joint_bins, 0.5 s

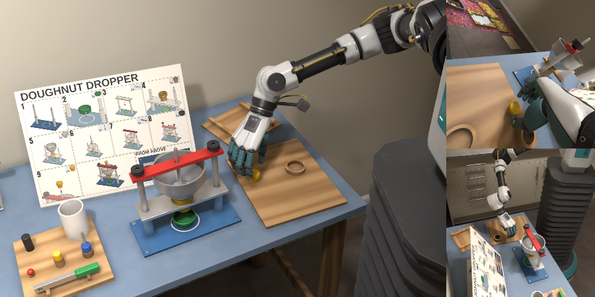R joints -21 62 99 91 -48 -57, 325 -423 61, 0 0 -100, 65 76 0, 44, tips 15 17 124, 21 76 125, 4 76 125, -13 77 122, -28 79 109. Torso joints 452. Base. Camera 447 650 1000, -3 -78 -63, -99 8 -5

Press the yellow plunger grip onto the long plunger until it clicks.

137 113 118 119 119 120 118 128 128 128 128 128 128 128 128 128 128 128 128 128 128 128 128 128 128 128
